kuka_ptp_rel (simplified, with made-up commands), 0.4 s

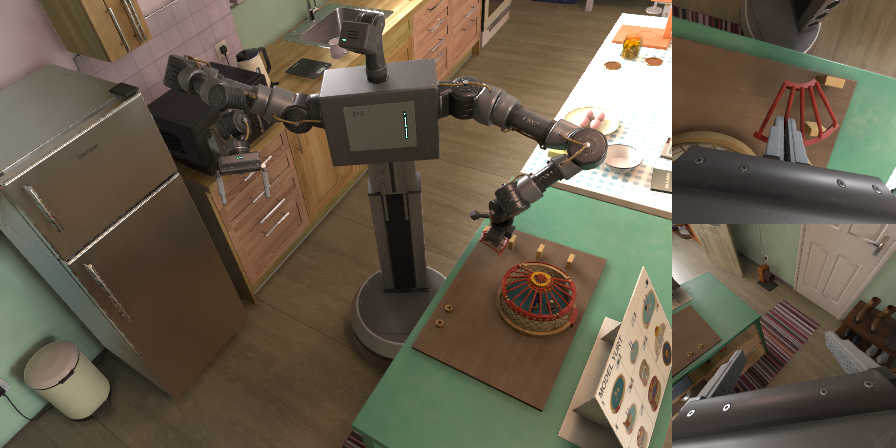R joints 4 118 23 144 -51 -5 -47, 444 -381 532, 75 16 -64, 37 -91 20, 110. L joints 78 58 -120 129 -63 -18 -145, 263 339 106, -21 -3 -98, -84 51 16, 4. Torso joints 903. Base. Camera 1461 110 1437, -69 -17 -70, -9 98 -15

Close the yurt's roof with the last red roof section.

R: PTP_REL {A1 -0.01, A2 -0.03, A3 -0.02, A4 -0.03, A5 -0.01, A6 0.00, A7 -0.05}
L: PTP_REL {A1 3.07, A2 10.27, A3 3.19, A4 -4.81, A5 3.13, A6 11.51, A7 -1.11}
L: GRIP(0.2)
